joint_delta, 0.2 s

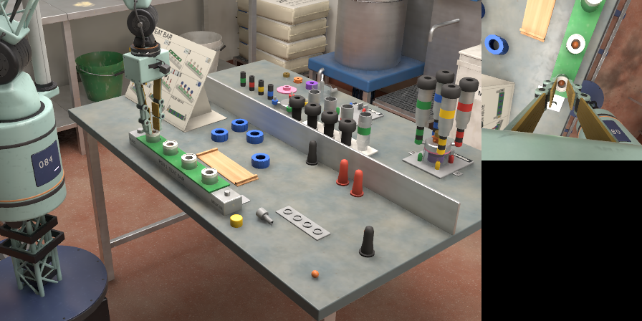R joints -23 25 145 -1 9 42, 439 169 106, 1 0 -100, -32 -95 0, 28. Torso joints 123. Base. Camera 1433 -1360 939, -36 80 -47, 91 41 0

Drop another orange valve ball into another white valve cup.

R500479493501527499500 B500500500
